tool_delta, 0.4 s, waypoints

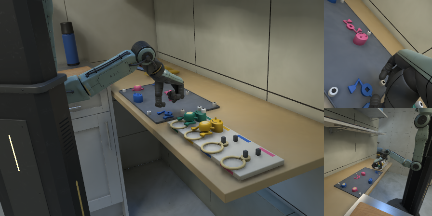R -7 444 1181, -1 100 -3, 73 2 68, 23, tips 22 27 129, 23 86 130, 8 52 89, -13 49 79. Base. Camera 493, -3 36 93, 100 8 0

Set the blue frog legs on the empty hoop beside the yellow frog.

R512503524500502494499t500501500m500500499r500500499 B500500500
